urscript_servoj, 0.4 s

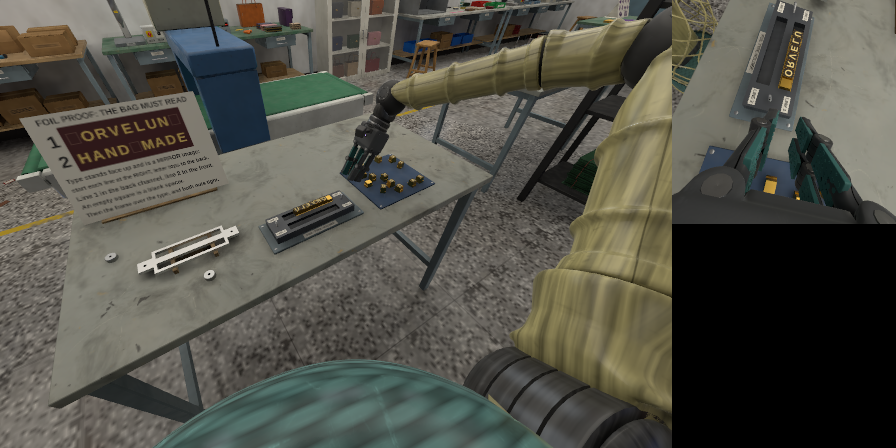R joints 136 50 30 99 -31 -61 -87, 726 -313 92, -8 50 -86, 99 17 0, 25. Torso joints 512. Base. Camera 126 -29 541, 65 -25 -72, -36 -93 0
servoj([2.3724, 0.8742, 0.5215, 1.7238, -0.5357, -1.0599, -1.5124])
rq_move(198)
set_torso([0.512])
set_base([0.000, 0.000, 0.0000])

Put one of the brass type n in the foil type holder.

servoj([2.3369, 0.9410, 0.4993, 1.5453, -0.5542, -1.1885, -1.6432])
set_torso([0.511])
set_base([0.000, 0.000, -0.0003])
